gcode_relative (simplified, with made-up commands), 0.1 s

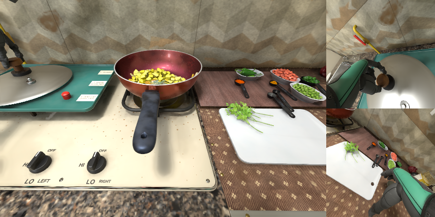R 391 -451 105, 0 0 -100, 100 0 0, 96, tips 15 -12 123, 21 106 124, 4 106 125, -13 107 122, -28 104 102. L 654 488 136, 0 1 -100, -77 -64 0, 10, tips -4 -31 124, 33 -66 125, 7 -44 71, -10 -40 65, -21 -40 58. Base. Head 0 24. Camera 217 0 305, 76 0 -65, 0 -100 0

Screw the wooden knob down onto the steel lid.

T2 G91 G1 X0.0 Y0.0 Z0.0 A0.0 B0.0 C0.0 S17.0
T2 M100 (thumb) 2.7 2.4 0.0
T2 M100 (index) -3.2 -2.8 0.0
